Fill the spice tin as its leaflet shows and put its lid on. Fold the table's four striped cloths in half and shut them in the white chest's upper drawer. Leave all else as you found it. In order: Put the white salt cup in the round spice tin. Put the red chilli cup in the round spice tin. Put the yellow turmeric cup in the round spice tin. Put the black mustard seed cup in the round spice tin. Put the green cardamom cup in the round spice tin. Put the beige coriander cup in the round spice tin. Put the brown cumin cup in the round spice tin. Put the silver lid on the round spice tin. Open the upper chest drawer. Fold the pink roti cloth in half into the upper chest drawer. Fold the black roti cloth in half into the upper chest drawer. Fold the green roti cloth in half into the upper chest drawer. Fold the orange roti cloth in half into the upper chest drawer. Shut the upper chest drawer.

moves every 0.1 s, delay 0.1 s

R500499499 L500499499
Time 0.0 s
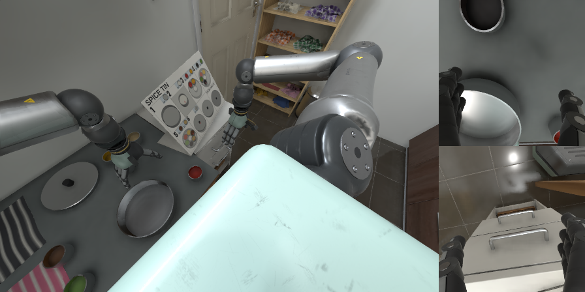C556 R524643363500600499432500427126t500425645i523574647m500574647r477574647e591549347 L427628311500600501568500573126t500576645i523426647m500426647r477426647e396529249 E454556

E510499
E534496
E567491
E599487
E620484
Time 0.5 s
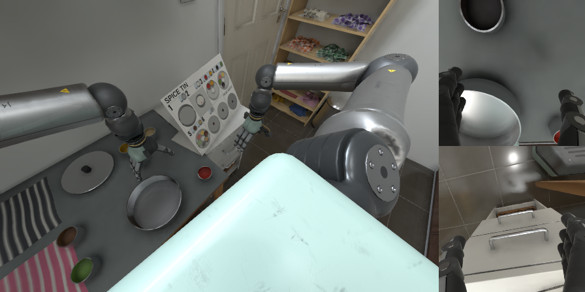C554 R561644351500600499413499450126t500425645i523574647m500574647r477574647e621550316 L454629329500600501587500550126t500576645i523426647m500426647r477426647e406530279 E470554

E626484
E614486
E587489
hold
hold
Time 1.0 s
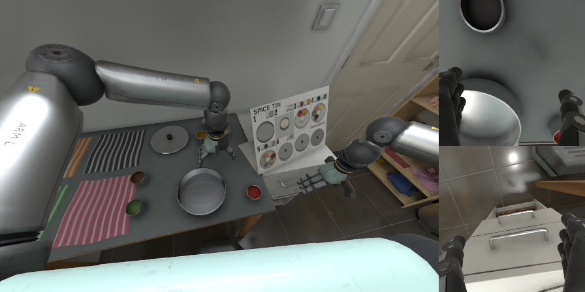C550 R611645307499600499400499498126t500425645i523574647m500574647r477574647e647551248 L506630339500600501600500502126t500576645i523426647m500426647r477426647e440531318 E499550

hold
hold
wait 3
E504500
E523499
E554498
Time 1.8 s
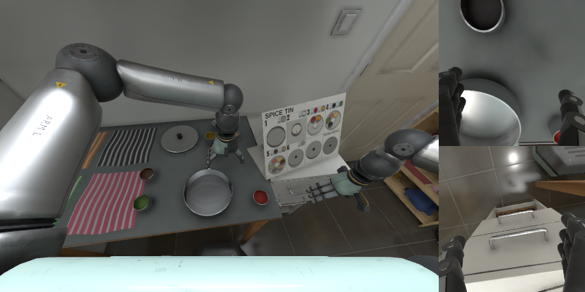C550 R614645302499600499400499502126t500425645i523574647m500574647r477574647e647551242 L511630339500600501600500498126t500576645i523426647m500426647r477426647e444531321 E501550

E588496
E614495
E625494
E617495
E594496
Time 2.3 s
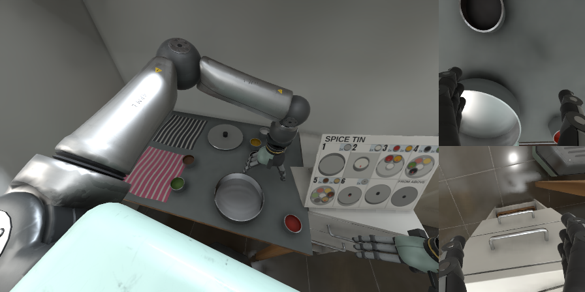C549 R635645240499600500413499549126t500425645i523574647m500574647r477574647e635552171 L561631322500600500587500451126t500576645i523426647m500426647r477426647e494532337 E530549

E558497
hold
hold
hold
hold
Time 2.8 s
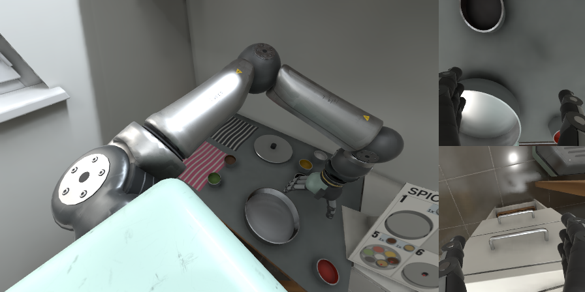C548 R633646205499600500429499570126t500425645i523574647m500574647r477574647e615552138 L583631303501600500571500430126t500576645i523426647m500426647r477426647e522532335 E545548

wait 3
Li500495498r500495498
Li500487494r500487494
Li500477487r500477487
hold
Li500484489r500484489
Li500491492r500491492
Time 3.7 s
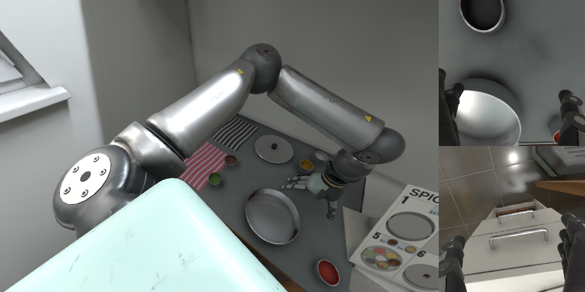C548 R633646205499600500429499570126t500425645i523574647m500574647r477574647e615552138 L583631303501600500571500430126t500576645i523405635m500426647r477405635e522532335 E545548

hold
hold
L499499501t500498500i500498499m500502500r500498499
L501498504501501499500t500495500m500505500
L506495512502502497500t500492500m500508500
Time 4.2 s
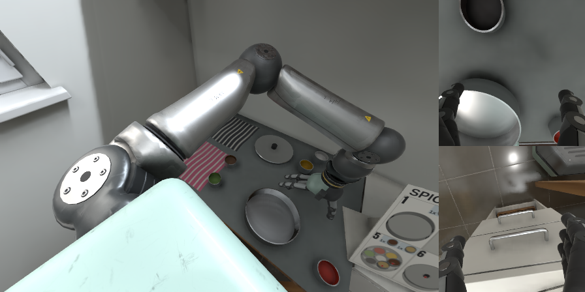C548 R633646205499600500429499570126t500425645i523574647m500574647r477574647e615552138 L583631303501600500571500430126t500575645i523397628m500427647r477397628e522532335 E545548

L511493520503503496500t500490500m500510500
L515490527504504495500t500490500m500511500
L519489532505505494500t500491500m500511500
L520489534506505494500t500493500m500504500
L521488536506505493500t500494500m500504500
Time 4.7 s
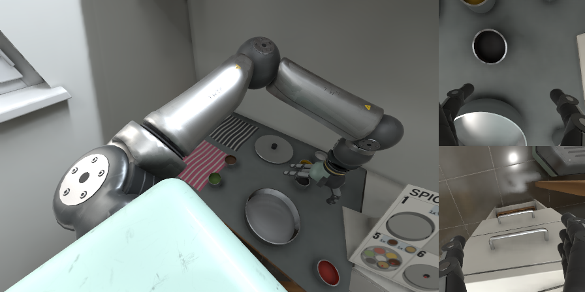C548 R633646205499600500429499570126t500425645i523574647m500574647r477574647e615552138 L592626317509599507566499425101t500561646i523397629m500443647r477397629e520528336 E545548

L522491535506505493500t500501500m500507500
L522495534505505494500t500490502i500503503m500526500r500503503
L524499533505504494500t500502499i500501500m500501500r500501500
L525501533504504493500t500498499i500500499r500500499
L526502533504504493500t500498498i500498498m500490499r500498498
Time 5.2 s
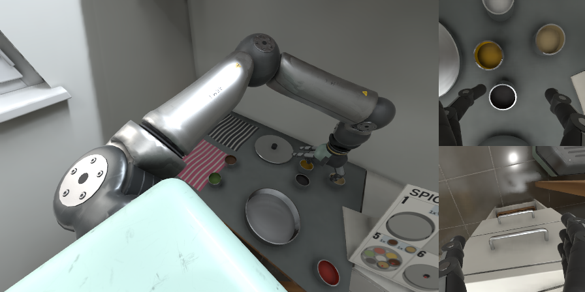C548 R633646205499600500429499570126t500425645i523574647m500574647r477574647e615552138 L605624336521596516559500419084t500556646i523399631m500455648r477399631e521529336 E545548

L525502534504504493500t500499499m500494499
L525502533505504493500
L524502532505504493500
L522502529504504494500
L517502522503503495500
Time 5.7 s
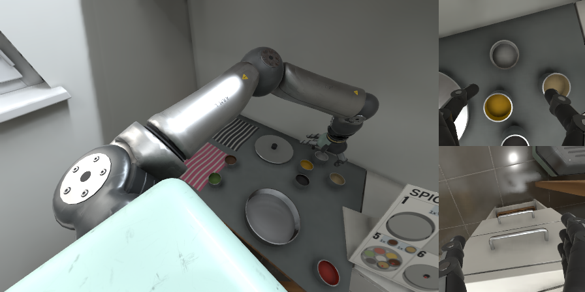C548 R633646205499600500429499570126t500425645i523574647m500574647r477574647e615552138 L619625354534592521552500415092t500556645i523397628m500446647r477397628e524535334 E545548

L510500513
L503499506501501498500
hold
hold
hold
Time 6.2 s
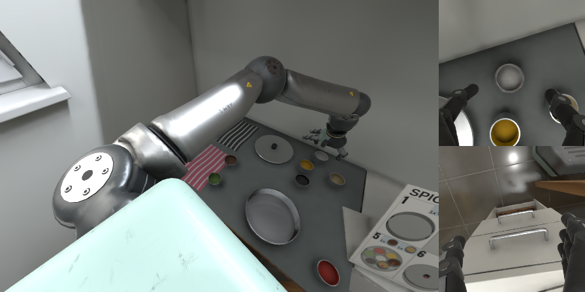C548 R633646205499600500429499570126t500425645i523574647m500574647r477574647e615552138 L624625359538590522550500413092t500556645i523397629m500446647r477397629e525537334 E545548

hold
hold
L498499500
L497498500
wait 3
L498500500
L499501500
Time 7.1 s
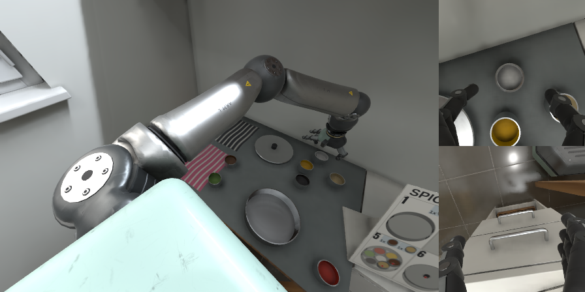C548 R633646205499600500429499570126t500425645i523574647m500574647r477574647e615552138 L624625359538590522550500413092t500556645i523397629m500446647r477397629e525537334 E545548

L500505502
L502510503
L505514505
L506515506
L505515505
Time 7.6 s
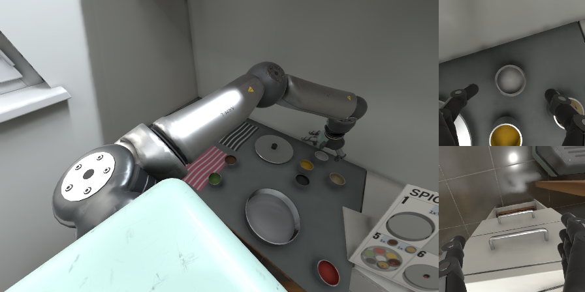C548 R633646205499600500429499570126t500425645i523574647m500574647r477574647e615552138 L626630361538590522550500413092t500556645i523397629m500446647r477397629e528542332 E545548

L503512504
L502507502
hold
hold
L498499500
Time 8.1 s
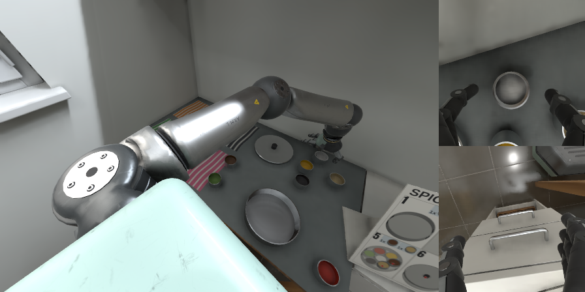C548 R633646205499600500429499570126t500425645i523574647m500574647r477574647e615552138 L627635363538590522550500413092t500556645i523397629m500446647r477397629e530546330 E545548

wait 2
Lt500496500m500502500
Lt500493500m500505500
Lt500494500
L498500500t500497500m500505500
Lm500504500
L498499500t500499500
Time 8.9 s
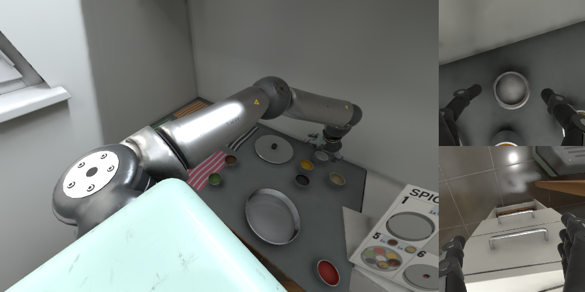C548 R633646205499600500429499570126t500425645i523574647m500574647r477574647e615552138 L627635363538590522550500413080t500550645i523397629m500453646r477397629e530546330 E545548

Lt500498500
Lt500494500i500502502m500512499r500502502
Lt500499500i500500501m500501500r500500501
L498502500t500497500m500504500
L498506500t500501500m500495501
L499511500m500496500
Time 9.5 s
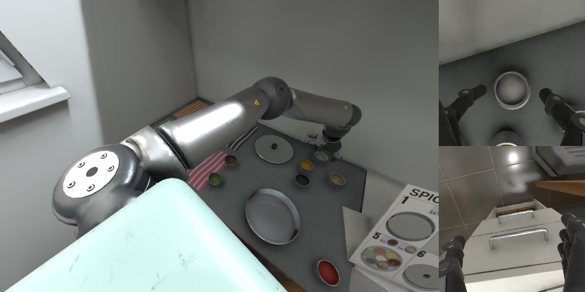C548 R633646205499600500429499570126t500425645i523574647m500574647r477574647e615552138 L627637363538590522550500413073t500547645i523398630m500457646r477398630e530547330 E545548

L499513500
L499511500
L498507500
L498504500
hold
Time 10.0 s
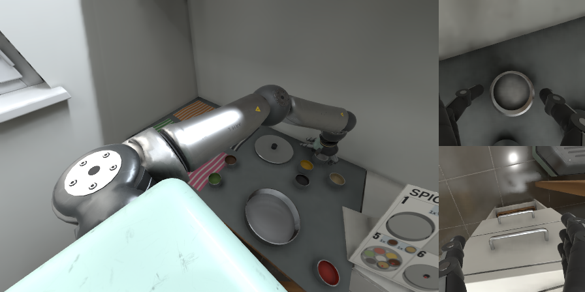C548 R633646205499600500429499570126t500425645i523574647m500574647r477574647e615552138 L628642363538590522550500413077t500548645i523398630m500454646r477398630e531551329 E545548

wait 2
Lt500496500m500504500
Lt500495500m500505500
Lm500505500
Lt500496500m500505500
Lt500496500m500505500
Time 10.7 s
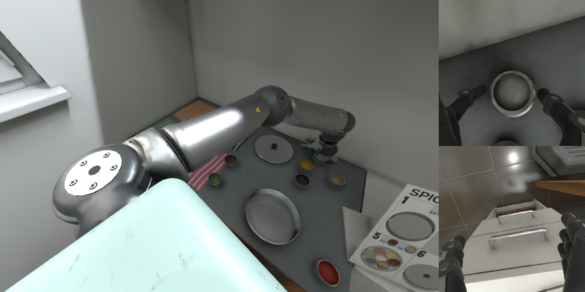C548 R633646205499600500429499570126t500425645i523574647m500574647r477574647e615552138 L628642363538590522550500413066t500543645i523398630m500459646r477398630e531551329 E545548

Lt500496500m500505500
Lt500495500m500505500
Lt500495500m500505500
Lt500495500m500505500
Lt500499500m500501500
Lt500495499i500501500m500509499r500501500
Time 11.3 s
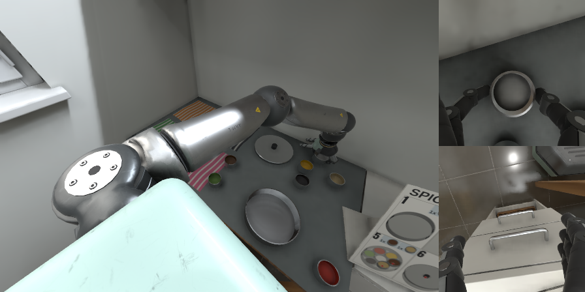C548 R633646205499600500429499570126t500425645i523574647m500574647r477574647e615552138 L628642363538590522550500413057t500539645i523398630m500464647r477398630e531551329 E545548

Lt500490498i500504503m500517497r500504503
Lt500487497i500506505m500521495r500506505
Lt500487498i500506505r500506505
Lt500486498i500504503m500521495r500504503
Li500503502r500503502
Li500503502r500503502
hold
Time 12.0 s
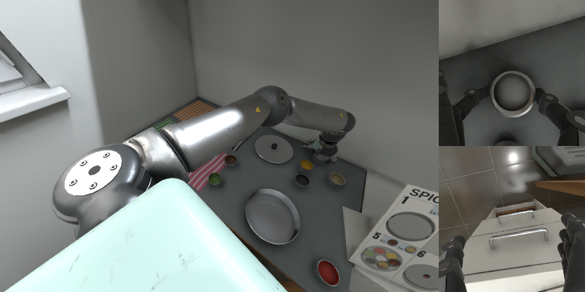C548 R633646205499600500429499570126t500425645i523574647m500574647r477574647e615552138 L628642363538590522550500413054t500537645i523411640m500466646r477411640e531551329 E545548

Li500503502r500503502
hold
L498498500
L498493499
L497486499
L496480498
L496476498
L495475497
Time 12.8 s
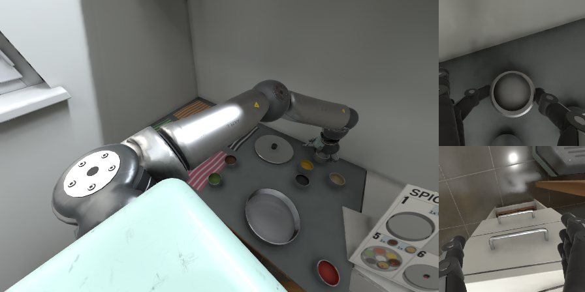C548 R633646205499600500429499570126t500425645i523574647m500574647r477574647e615552138 L627636363538590522550500413054t500537645i523412641m500466646r477412641e529546331 E545548

L494475496
L489480491500502500500
L481486484499505500500
L474491480499507500500
L470494476500509500500
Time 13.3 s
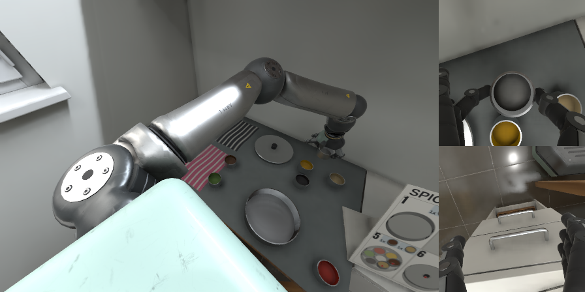C548 R633646205499600500429499570126t500425645i523574647m500574647r477574647e615552138 L621626357539590520546500411054t500537645i523412641m500466646r477412641e520535338 E545548

L468496474500510500500
L468497474500509500500
L469497475499509500500
L470497475499509500500
L470497475500509500500e481489508
